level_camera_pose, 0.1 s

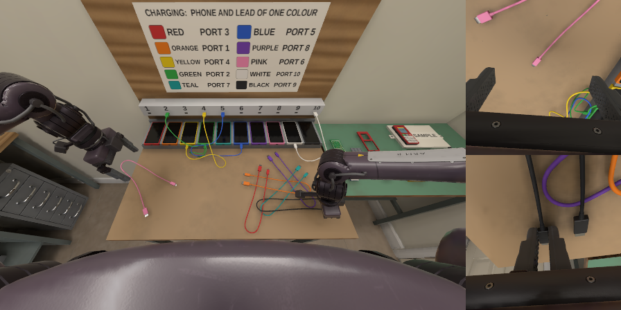R 364 615 173, 39 92 -4, 10 0 100, 11. L -358 460 286, 25 97 3, -13 0 99, 110. Base. Head 0 55. Camera 637, 0 82 57, 100 0 0
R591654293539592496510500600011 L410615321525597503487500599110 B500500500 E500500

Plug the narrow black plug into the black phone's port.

R590646293538592488530500595000
